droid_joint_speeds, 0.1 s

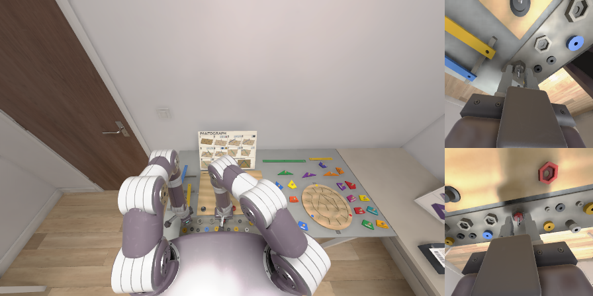R joints -37 61 32 95 1 -8 36, 295 -13 39, 0 0 -100, 0 -100 0, 28. L joints 2 54 46 97 1 -17 -61, 295 197 38, 0 0 -100, -86 -51 0, 28. Torso joints 870. Base. Camera 22 0 953, 67 -1 -74, -2 -100 0

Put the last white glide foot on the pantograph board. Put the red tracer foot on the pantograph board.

[-0.01, 0.07, 0.00, -0.06, 0.01, -0.01, 0.00, 0.70, -0.02, 0.05, 0.02, -0.05, 0.00, -0.02, 0.02, 0.70, -0.001, 0.000, 0.000, 0.00]
